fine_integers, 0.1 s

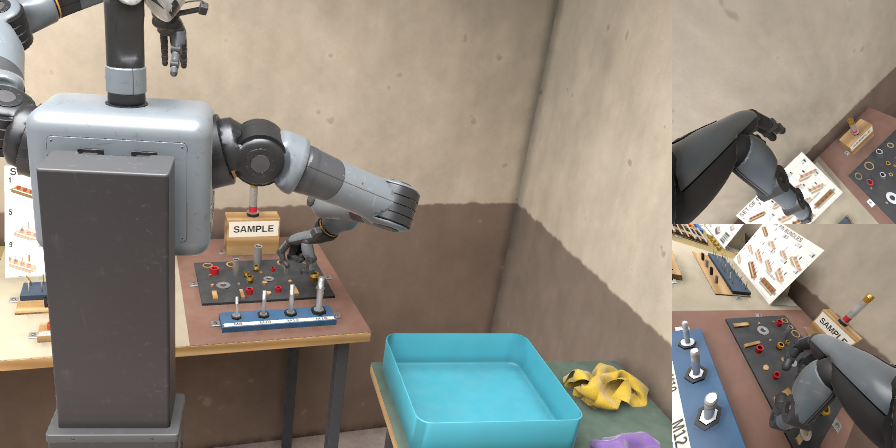R 486 -339 87, -9 12 -99, 74 67 1, 19, tips 17 22 108, 26 71 110, 6 44 75, -13 40 67. L 609 -21 575, 0 0 -100, -100 0 0, 96, tips 17 13 122, 29 -106 123, 6 -107 125, -18 -107 121. Camera -1084 -203 875, 92 -13 -38, -11 -99 9
48613,-33901,8715,-12167,-27559,-1071,1930,1714,2156,10759,2617,7114,10955,560,4358,7479,-1309,4002,6667,60942,-2099,57464,-22218,22202,-4,9600,1685,1263,12196,2906,-10597,12349,560,-10689,12459,-1799,-10703,12099

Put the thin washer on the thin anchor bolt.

51307,-37439,6492,-11457,-27917,-948,1977,1708,2158,10782,2604,7122,10950,560,4360,7491,-1310,4002,6678,60966,-2105,57451,-22220,22210,8,9600,1684,1263,12196,2906,-10597,12349,560,-10689,12459,-1799,-10703,12099
